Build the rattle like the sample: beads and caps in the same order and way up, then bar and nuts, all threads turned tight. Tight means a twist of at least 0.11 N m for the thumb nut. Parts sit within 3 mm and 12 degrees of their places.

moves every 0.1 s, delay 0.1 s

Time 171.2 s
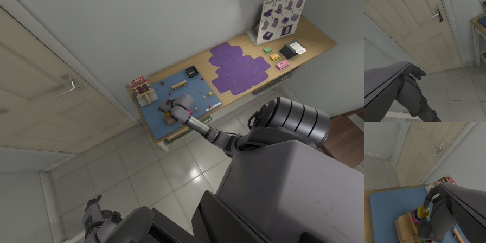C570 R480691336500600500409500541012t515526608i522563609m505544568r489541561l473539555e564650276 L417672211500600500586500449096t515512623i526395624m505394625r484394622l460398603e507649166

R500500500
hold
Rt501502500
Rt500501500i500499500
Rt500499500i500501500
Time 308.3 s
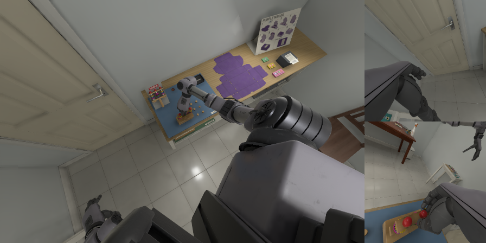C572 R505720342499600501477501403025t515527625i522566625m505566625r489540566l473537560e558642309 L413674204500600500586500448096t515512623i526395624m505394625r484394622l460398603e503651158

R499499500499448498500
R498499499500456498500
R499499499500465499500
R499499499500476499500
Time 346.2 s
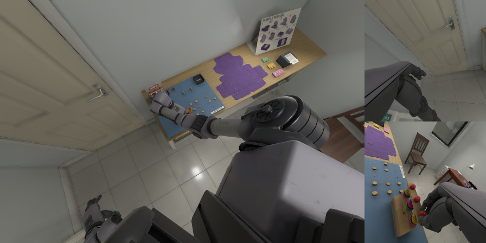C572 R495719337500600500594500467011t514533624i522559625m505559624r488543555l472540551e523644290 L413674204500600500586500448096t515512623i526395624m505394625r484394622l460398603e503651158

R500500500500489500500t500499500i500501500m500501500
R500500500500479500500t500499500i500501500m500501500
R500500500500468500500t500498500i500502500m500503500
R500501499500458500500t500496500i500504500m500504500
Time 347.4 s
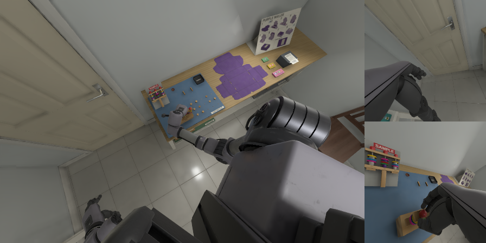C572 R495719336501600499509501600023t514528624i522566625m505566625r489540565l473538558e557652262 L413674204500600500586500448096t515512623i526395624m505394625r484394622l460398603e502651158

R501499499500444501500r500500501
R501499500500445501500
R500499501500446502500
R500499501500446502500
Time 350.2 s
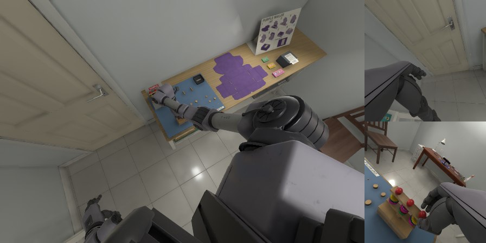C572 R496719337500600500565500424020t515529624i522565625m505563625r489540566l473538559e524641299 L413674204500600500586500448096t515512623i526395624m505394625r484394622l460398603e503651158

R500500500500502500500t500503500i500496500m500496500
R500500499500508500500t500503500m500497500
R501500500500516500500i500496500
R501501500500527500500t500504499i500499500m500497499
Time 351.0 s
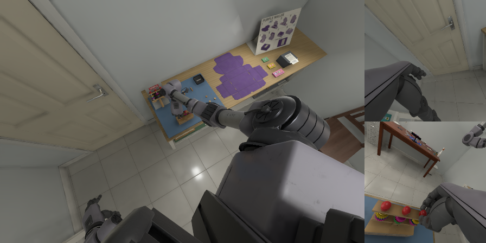C572 R496720337501600501505501400009t515535623i522560625m505558625r489540564l473538557e535643304 L413674204500600500586500448096t515512623i526395624m505394625r484394622l460398603e503651158

R500500499500556501500t503520492i499489496m500489495r500500497l500500498
R500500499500556501500t503519493l500500498
R500500499500556501500t503518493i499491497m500490496r500500497l500500498
R500500499500556501500t503516494m500491496l500501498
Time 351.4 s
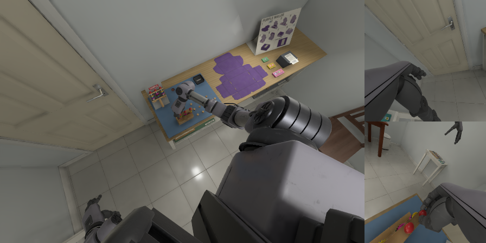C572 R496720337501600501431501428009t515535624i522560625m505558625r489540561l473538555e560645303 L413674204500600500586500448096t515512623i526395624m505394625r484394622l460398603e502651158

R500500499500556501500t502515495i499492498m500492497r500501497l500501498
R499500499501555501500t502514496l500501498
R499500499501556501500t502513496i499493498m500493497r500501498l500501498
R499500499501555501500t502513496m500494497r500501498
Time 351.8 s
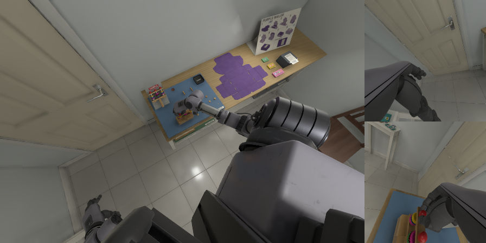C572 R496720336501600499400501501010t515534624i522560625m505558625r488541558l473539552e577646291 L413674204500600500586500448096t515512623i526395624m505394625r484394622l460398603e502651158

R499500499502553501500t502511497i500495499m500495498l500501499
R499500500502554500500t502510497r500501499l500501499
R498500499501554500500t502509497i500496498m500496498r500502499
R498501500501555499500i500496498
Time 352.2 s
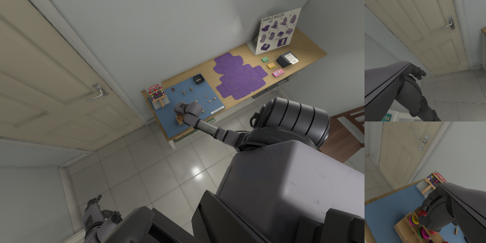C572 R496720336500600498431501572011t515534624i522560625m505558625r488542556l472540551e574650271 L413674204500600500586500448096t515512623i526395624m505394625r484394622l460398603e503651158

R498501500502555499500t501508498r500501500
R499500500502556499500t501511497i500495499m500495498
R499500500501556499500t502516495i499492498m500493497
R499500501501555499500
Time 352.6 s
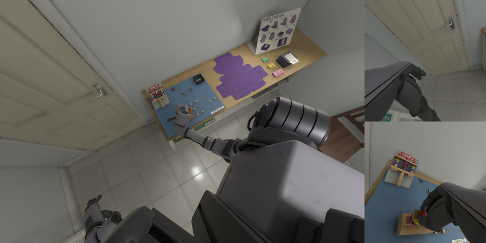C572 R495720336499600499504501600011t515534624i522560625m505558625r488543556l472540551e558652262 L413674204500600500586500448096t515512623i526395624m505394625r484394622l460398603e503651158

R499500501501556499500m500492497
R500500500500555499500t502514495m500493497
R500500500499556499500t502513496m500494498
R501500501499556498500t502512496i499493498
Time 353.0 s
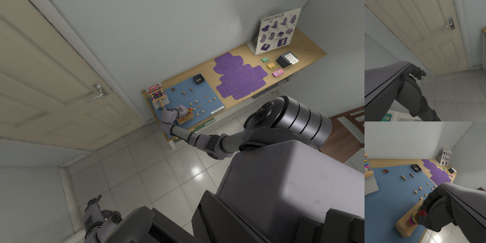C572 R495720337498600500576501565010t515534624i522560625m505558625r488543556l472540551e540651268 L413674204500600500586500448096t515512623i526395624m505394625r484394622l460398603e503651158

R501499501499555498500m500495498
R501499500499549499500t502511497i500494498
R501500499499543499500
R501500500499532499500t501510497i500495498
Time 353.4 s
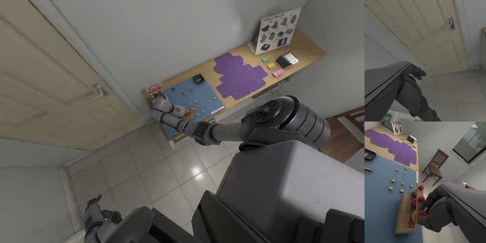C572 R495720337499600500599501488010t515533624i522560625m505558625r488543556l472540551e524645286 L413674204500600500586500448096t515512623i526395624m505394625r484394622l460398603e503651158

R500500500499522499500m500496498
R500500500500512499500
R500500500500504500500t502508498i500497499m500497499
Ri500496499
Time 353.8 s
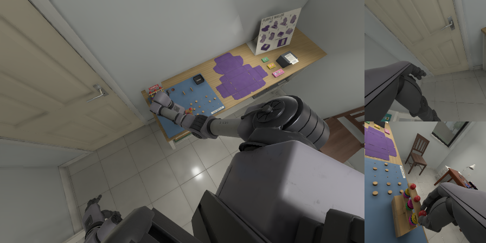C572 R495720337500600500594500467011t515533624i522560625m505558625r488543556l472540551e522643290 L413674204500600500586500448096t515512623i526395624m505394625r484394622l460398603e503651158

hold
Rt501507498m500497499
Rt500503499i500498499m500499499
Rt500499500i500501500m500501500
R500500500500495500500
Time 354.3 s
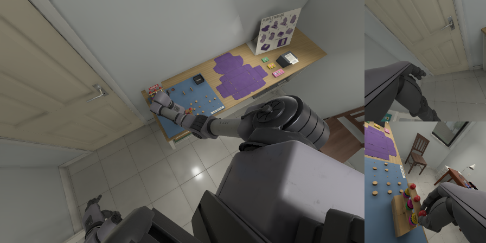C572 R495720337500600500595500468012t515533624i522561625m505558625r488543556l472540551e522643290 L413674204500600500586500448096t515512623i526395624m505394625r484394622l460398603e503651158

R500500500500489500500t500499500i500501500m500501500
R500500500500479500500t500499500i500501500m500501500
R500500500500469500500t500498500i500503500m500503500
R500501499500458500500t500496500i500505500m500506500r500499502l500499502
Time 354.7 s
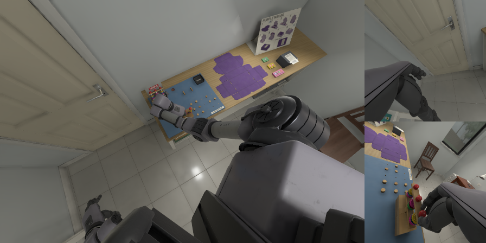C572 R495720337500600500600500491015t515531624i522562625m505560625r488543556l472540551e523645287 L413674204500600500586500448096t515512623i526395624m505394625r484394622l460398603e503651158

R499500499500450500500m500506500r500498506l500499504
R499500499500445500500i500502500r500497506l500499505
R499500499501443501500r500498507l500499505
R500500499501443501500r500499505l500499504
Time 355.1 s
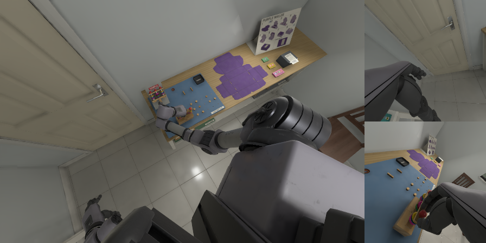C572 R495720337500600499580500561024t515528624i522567625m505566625r489541561l473539555e533650273 L413674204500600500586500448096t515512623i526395624m505394625r484394622l460398603e503651158

R501499499501445501500l500499504
R500499500501444501500
R500499500500444501500r500500501
R500499500500443501500
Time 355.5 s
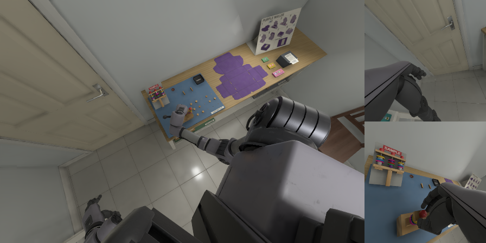C572 R495720336501600499510501600024t515527624i522566625m505566625r489540565l473538559e552652262 L413674204500600500586500448096t515512623i526395624m505394625r484394622l460398603e503651158

R500499500500443501500
R501499500500444501500
R501499500500447502500
R500499500499447502500
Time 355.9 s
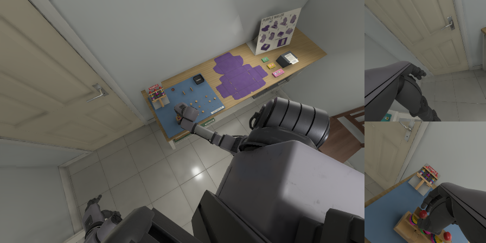C572 R495719336502600500433501574024t515527624i522566625m505566625r489540566l473538560e569651266 L413674204500600500586500448096t515512623i526395624m505394625r484394622l460398603e502651158

R500499500499447501500
R500499501499445501500
R500499501498445501500
R499499501498445501500
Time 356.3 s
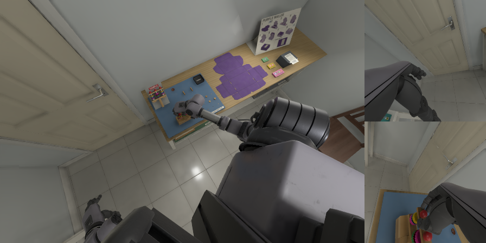C572 R496720336501600501400501505024t515527624i522566625m505566625r489540566l473538560e578648284 L413674204500600500586500448096t515512623i526395624m505394625r484394622l460398603e503651158

R499498501498444501500
R499499500498444500500
R499499501498443500500
R499499500498444500500
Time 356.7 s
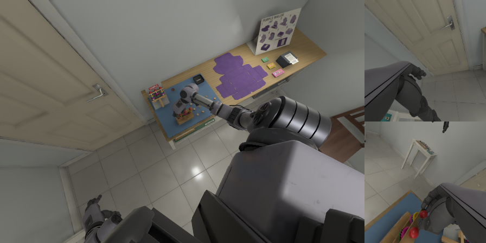C572 R496720336500600501436501423024t515527624i522566625m505566625r489540566l473538560e561645303 L413674204500600500586500448096t515512623i526395624m505394625r484394622l460398603e503651158

R499499500499443500500
R499499500499444499500
R499499500499444499500
R499498500499448499500
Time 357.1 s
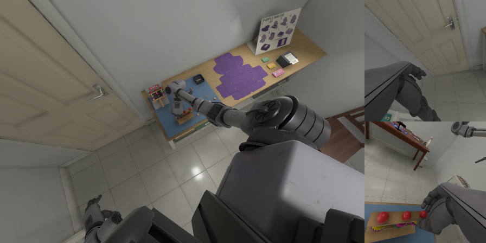C572 R496720337499600501504501400024t515527624i522566625m505566625r489540566l473538560e543644304 L413674204500600500586500448096t515512623i526395624m505394625r484394622l460398603e503651158

R499498500500456498500
R499499500500466498500
R499500500500476499500
R499499500500486499500
